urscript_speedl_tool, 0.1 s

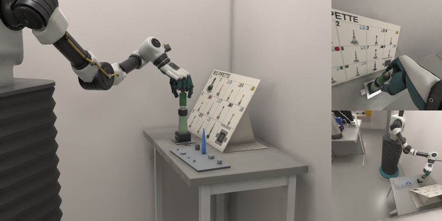R 64 274 1684, 13 98 17, 88 -3 -48, 24, tips 15 19 124, 15 75 126, 7 43 71, -10 40 61, -21 39 55. Base. Camera 468, 0 20 98, 100 1 0

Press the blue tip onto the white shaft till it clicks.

speedl(in_tool([0.000, 0.000, 0.000, 0.00, 0.00, 0.00]), a=5)
rq_move(188)
set_thumb([0.000, 0.000, 0.000])
set_index([0.000, 0.000, 0.000])
set_middle([0.000, 0.000, 0.000])
set_ring([0.000, 0.004, 0.016])
set_little([-0.004, 0.008, 0.023])
set_base([0.000, 0.000, 0.00])
